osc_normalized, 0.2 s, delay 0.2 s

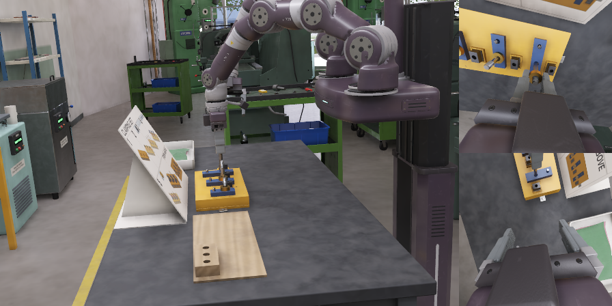R 411 -338 202, 7 48 -87, 100 -3 6, 94. L 448 -137 122, -1 0 -100, 4 -100 0, 27. Base. Camera 445 1486 506, -2 -97 -24, -100 3 -6

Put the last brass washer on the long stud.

[0.000, 0.000, 0.000, 0.000, 0.000, 0.000, -1.00, 0.003, -0.003, -0.035, 0.000, 0.000, 0.000, 0.58, 0.000, 0.000, 0.000]
